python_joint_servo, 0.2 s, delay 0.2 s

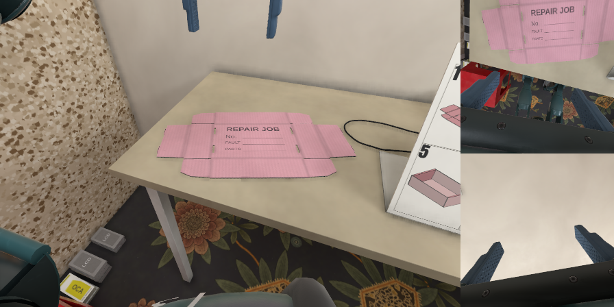R joints 19 108 19 115 89 -33 20, 467 -342 445, 97 24 -4, -24 95 -21, 110. L joints 122 26 -84 74 -66 115 -124, 459 134 291, 0 0 -100, 0 -100 0, 110. Torso joints 255. Base. Head 17 42. Camera 109 25 369, 70 22 -67, 30 -95 0
right.servo_j([0.340, 1.886, 0.333, 2.001, 1.552, -0.580, 0.350])
right.gripper.move(0.110)
left.servo_j([2.125, 0.447, -1.473, 1.299, -1.144, 2.010, -2.167])
left.gripper.move(0.110)
torso.move(0.255)
base.move(0.000, 0.000, 0.000)
head.move(0.303, 0.741)

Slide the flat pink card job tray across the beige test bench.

right.servo_j([0.661, 1.610, -0.065, 2.110, 1.100, -0.206, 0.139])
left.servo_j([2.125, 0.448, -1.473, 1.301, -1.144, 2.009, -2.166])
